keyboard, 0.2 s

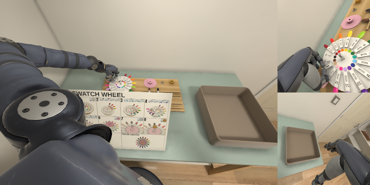R 422 228 114, 0 100 0, 68 0 74, 96, tips 15 -12 123, 21 106 124, 4 106 125, -13 107 122, -28 104 102. L -167 589 586, 1 100 1, -61 1 -79, 0, tips 17 -35 106, 19 -55 108, 7 -43 70, -10 -41 62, -21 -39 57. Base. Head 43 51. Camera 645, 0 78 62, 100 0 0

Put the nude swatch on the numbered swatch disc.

L> f1 s1
